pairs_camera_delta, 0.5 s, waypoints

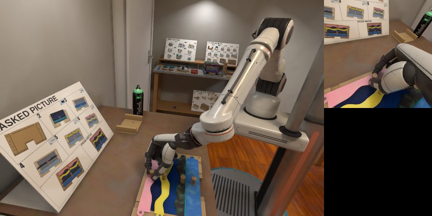R -27 231 623, -35 92 18, -58 -37 73, 0, tips 29 53 178, 31 83 176, 8 51 102, -13 47 96, -28 48 88. Base. Camera 519, 7 -90 -43

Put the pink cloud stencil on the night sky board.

position x=+0 y=+1 z=+1 rotation rx=+0.1 ry=-0.1 rz=+0.1 grip=+10 thumb thumb_x=+3 thumb_y=-13 thumb_z=+0 index index_x=+0 index_y=+9 index_z=+0 middle middle_x=+0 middle_y=-1 middle_z=+0 ring ring_x=+0 ring_y=+0 ring_z=-2 little little_x=+2 little_y=+0 little_z=+1 | base forward=+1 left=+0 turn_left=+0.0
